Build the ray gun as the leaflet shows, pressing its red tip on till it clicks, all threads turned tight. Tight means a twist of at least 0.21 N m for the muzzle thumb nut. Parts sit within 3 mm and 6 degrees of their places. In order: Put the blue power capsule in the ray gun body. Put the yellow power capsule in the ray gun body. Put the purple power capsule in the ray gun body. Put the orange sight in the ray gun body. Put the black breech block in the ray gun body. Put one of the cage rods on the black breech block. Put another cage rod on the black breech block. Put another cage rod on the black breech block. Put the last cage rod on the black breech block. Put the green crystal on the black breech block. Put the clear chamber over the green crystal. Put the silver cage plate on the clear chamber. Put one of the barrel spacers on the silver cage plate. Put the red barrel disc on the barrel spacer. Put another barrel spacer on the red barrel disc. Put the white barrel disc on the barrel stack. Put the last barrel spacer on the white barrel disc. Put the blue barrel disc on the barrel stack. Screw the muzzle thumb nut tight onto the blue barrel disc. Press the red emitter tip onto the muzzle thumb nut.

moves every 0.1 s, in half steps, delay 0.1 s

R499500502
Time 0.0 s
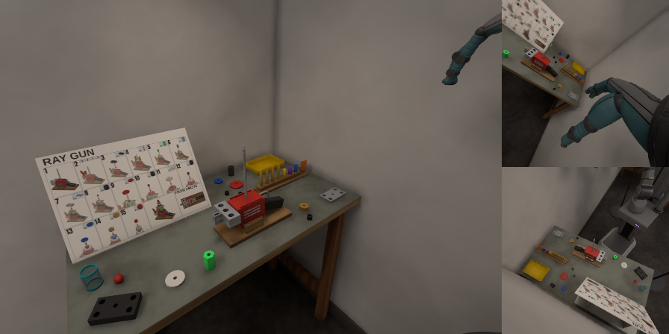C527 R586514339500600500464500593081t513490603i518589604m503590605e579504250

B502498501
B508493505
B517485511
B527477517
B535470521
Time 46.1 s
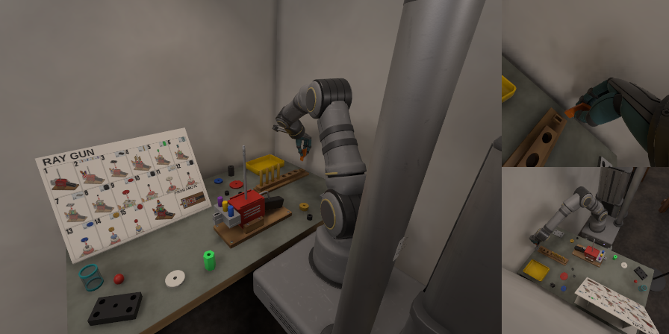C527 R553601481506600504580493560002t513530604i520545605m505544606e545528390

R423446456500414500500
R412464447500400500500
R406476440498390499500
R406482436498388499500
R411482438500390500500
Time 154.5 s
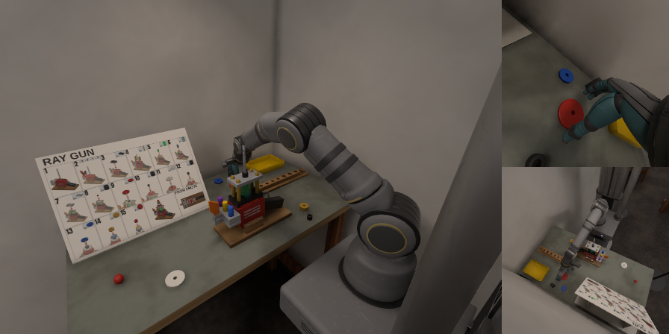C527 R481619459503600501463500593077t512495605i520584605m505584605e526540373

R500538500
R502532501499500502500i500501500m501500500
R502520501t500503500i500498500m500498500
Rt500501500i500499500m500499500
Rt500501500
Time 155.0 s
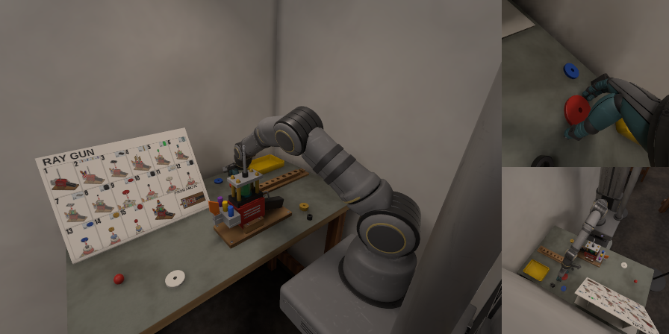C527 R481625459502600501463500593067t513500605i520579605m505579605e525542374

Rt500506501i500497501m500496500
Rt500510501i500495501m500494500
Rt500510501
Rt501510500i500496500m500496500
Rt501509500i500497500m500497500
Ri500497499
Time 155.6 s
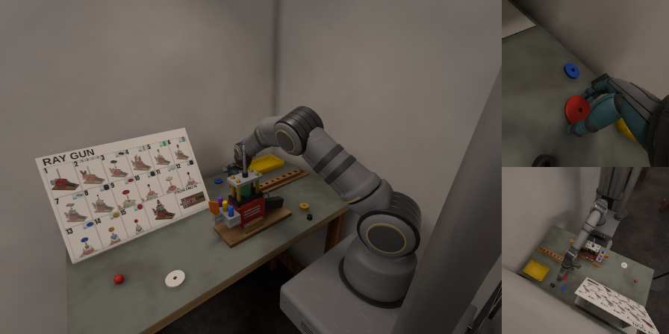C527 R481625459502600501463500593055t512506606i520574606m505573605e525542374

R499504502t500508499i500496499m500496499
Rt500508499m500496499
Rt500510499i500495500m500495499
Rt501512499i499495500m500494500
Ri499494500
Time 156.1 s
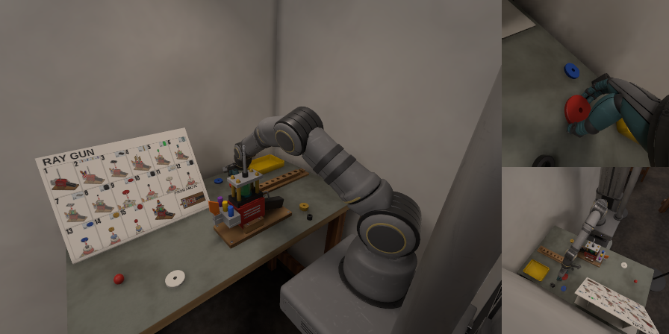C527 R481625459502600501463500593053t512506605i520572605m505572605e525542374

Rt501513499m500494500
Rm500493499
R502504501
R502508501
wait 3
R500502500
R500494500
R500478500
R501456498
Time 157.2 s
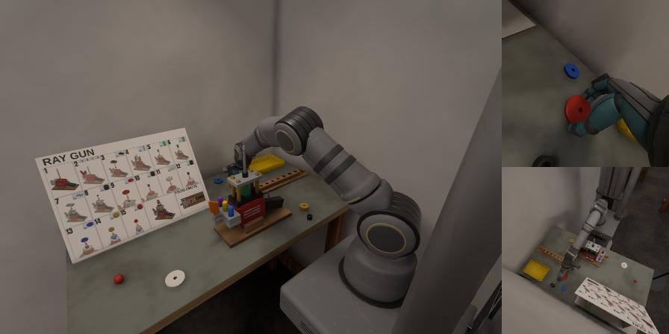C527 R481625459502600501463500593051t512507605i520571605m505571605e525542374

R503432493
R504414486500498500500
R508398471500496500500e525450456
R511386455500494500500
R515378428500492500500
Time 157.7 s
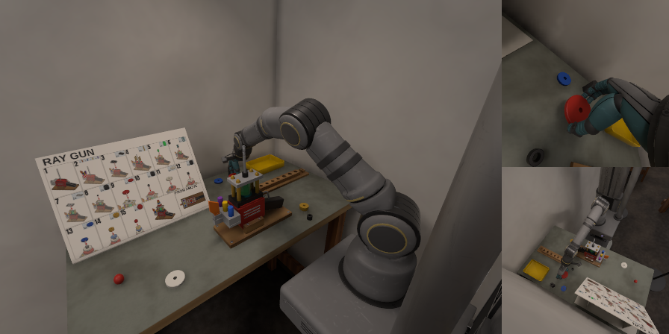C527 R481613457502600501462500592051t512507605i520571605m505571605e528536370

R521372409500490500500
R524370393498488499500
R526370383498486499500
R527370379498486499500
R527370379498486499500
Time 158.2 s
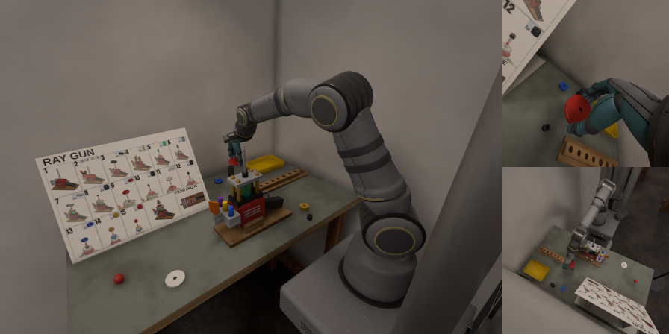C527 R484587440501600502455499589051t512507605i520571605m505571605e542521354

R527370379498486499500
R527370381496486498500
R527368381498486499500
R527372381499486497500
R528402384499486497500
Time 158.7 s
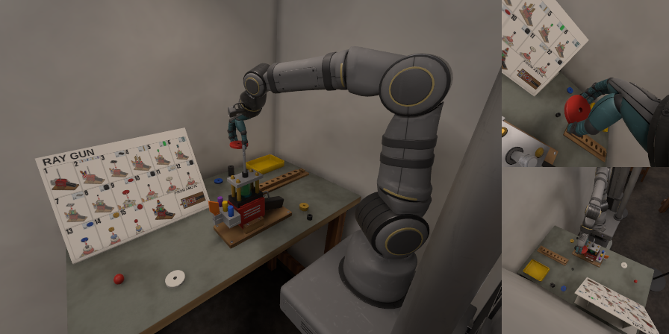C527 R489562415501600501447500585051t512507605i520571605m505571605e568515347

R526440394499488497500
R517486425498492499500
R508518456
R503524484
hold
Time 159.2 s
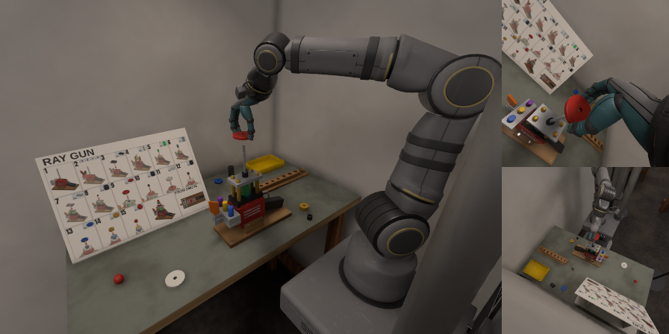C527 R494551397502600501441500580051t512507605i520571605m505571605e582516346

hold
R499502502500498500500
hold
hold
hold
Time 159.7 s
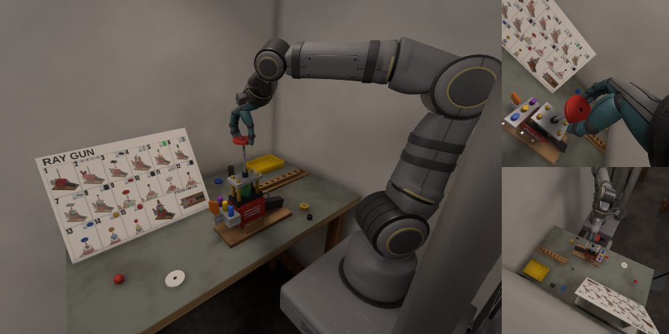C527 R494553396502600501440501580051t512507605i520571605m505571605e582517346

R501502503501500498500
R501506503503500497500
R501510503504500495500
R501514503504500495500
R499514502
R499514502
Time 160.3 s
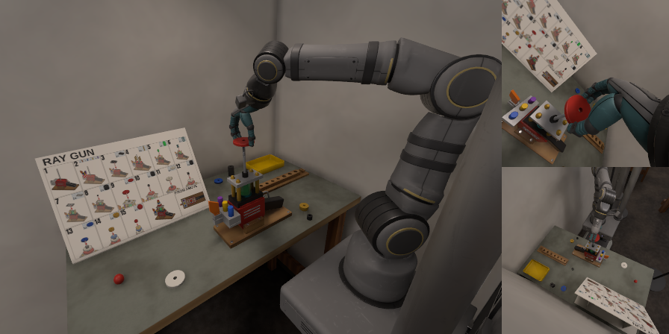C527 R494554396504600503440500580051t512507605i520571605m505571605e582516346

R499514502
R499514502
R501514503
R501514503
R501514503
